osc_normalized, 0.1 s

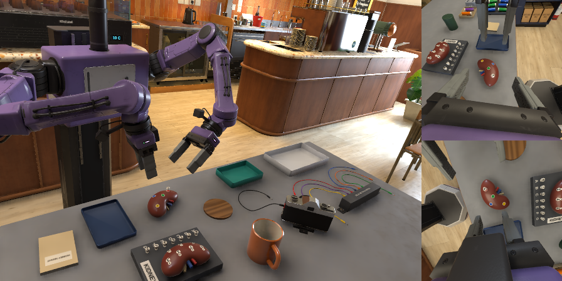R 519 -121 127, 12 19 -97, 96 -25 7, 44. L 534 -5 115, -1 -79 -61, -96 18 -21, 94. Camera 1065 -541 576, -56 70 -45, 73 67 13

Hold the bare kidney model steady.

[0.008, 0.056, -0.031, 0.007, -0.015, 0.098, 0.15, -0.005, -0.023, -0.049, -0.055, 0.043, 0.086, -1.00]
